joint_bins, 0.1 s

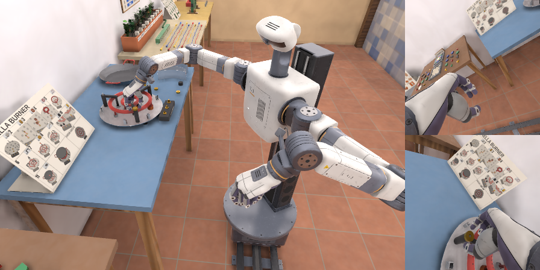R joints 92 68 -85 99 73 -65 32, 601 -372 115, 0 0 -100, 100 2 0, 21, tips 15 22 124, 16 72 126, 6 45 73, -10 40 65, -22 40 58. L joints 84 95 -55 116 102 -78 5, 420 410 223, 0 -1 -100, -94 34 0, 25, tips 15 -27 124, 24 -67 126, 7 -67 126, -10 -40 66, -21 -40 60. Torso joints 564. Base. Camera 709 778 819, -30 -72 -63, -92 39 -1

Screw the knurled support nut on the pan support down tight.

129 128 129 128 129 127 127 65 128 128 128 128 128 128 128 127 129 128 128 128 128 128 128 128 128 128 128 128 128 128 66 128 128 128 128 128 128 128 128 128 128 128 128 128 128 128 128 128 128 128
